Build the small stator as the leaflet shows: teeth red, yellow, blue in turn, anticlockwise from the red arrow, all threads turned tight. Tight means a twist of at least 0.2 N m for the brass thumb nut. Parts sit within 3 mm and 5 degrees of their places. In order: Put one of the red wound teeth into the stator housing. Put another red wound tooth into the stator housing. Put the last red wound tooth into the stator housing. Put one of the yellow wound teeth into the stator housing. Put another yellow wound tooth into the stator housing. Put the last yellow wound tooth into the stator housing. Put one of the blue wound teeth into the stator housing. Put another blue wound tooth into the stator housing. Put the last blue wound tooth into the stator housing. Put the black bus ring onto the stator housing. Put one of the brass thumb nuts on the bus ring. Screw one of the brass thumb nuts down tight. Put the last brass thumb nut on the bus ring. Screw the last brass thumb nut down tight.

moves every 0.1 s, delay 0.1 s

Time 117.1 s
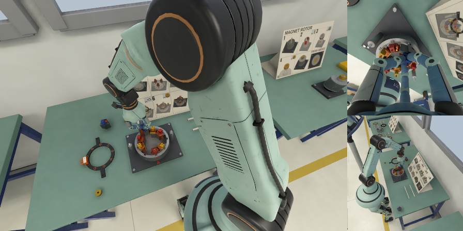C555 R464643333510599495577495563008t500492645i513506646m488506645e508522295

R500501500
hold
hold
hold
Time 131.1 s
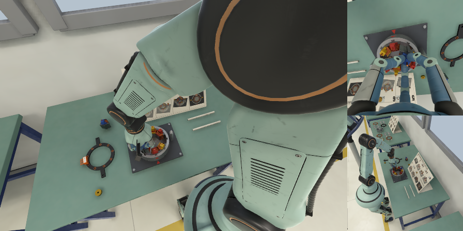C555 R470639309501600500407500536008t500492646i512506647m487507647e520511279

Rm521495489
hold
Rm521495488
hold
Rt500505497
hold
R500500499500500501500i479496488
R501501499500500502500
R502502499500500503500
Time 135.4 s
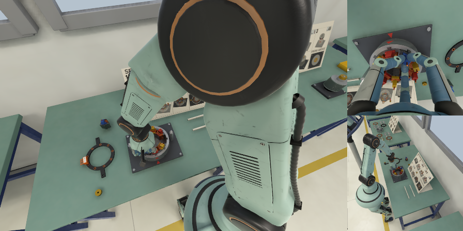C555 R470652308497600501407497536008t500492646i512506647m487507646e513515284

R500504500
R500503500
R500499500
hold
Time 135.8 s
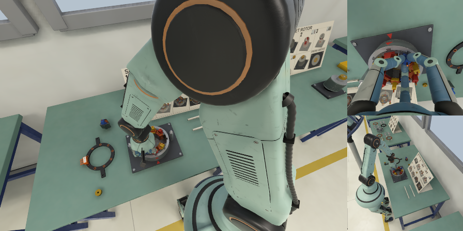C555 R470653308497600501407497536008t500492646i512506647m487507646e511516285

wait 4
R500500500t500503499i482496491m517493490
Rt500501500i492499497m508498497
Rt500499500i501500500m499500500
Rt500497500i502502500m498502500
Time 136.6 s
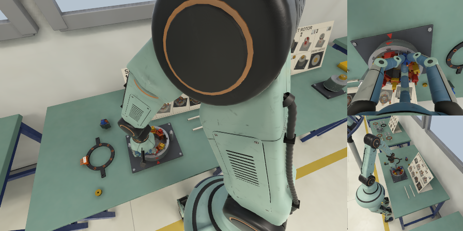C555 R470653308497600501407497536009t500491646i513506647m486507647e512516285

Rt500495500i504503500m496503500
R500500500t500487500i508506499m492506499
Ri508506499
Ri504503500m497502500
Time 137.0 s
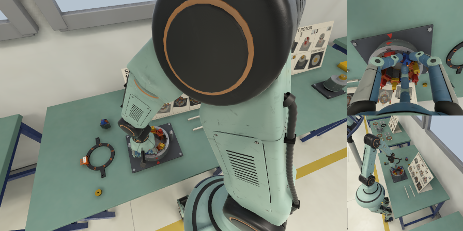C555 R470653308497600501407497536024t500482646i518510646m481510646e512516285

hold
R500499500
R500497500t500499501i499499500
R500492500m501500500
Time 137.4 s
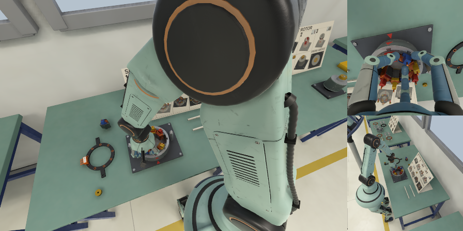C555 R470653308497600501407497536031t500477646i521512647m479512647e512516285

R500488500
R501487500
R500487500
R498483501
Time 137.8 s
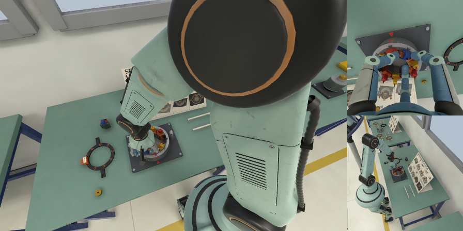C555 R470648308497600501407497536030t500477647i520512647m480512646e515514283

R495478503
R487483509500499499500
R475492517
R462498525
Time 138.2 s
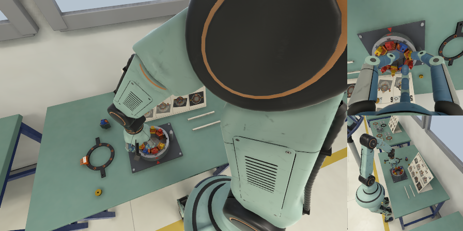C555 R466640311498600501406498535030t500477647i520511647m480512646e518512281

R453500530
R450500533500499500500
R449500533500498500500
R449500533500499500500
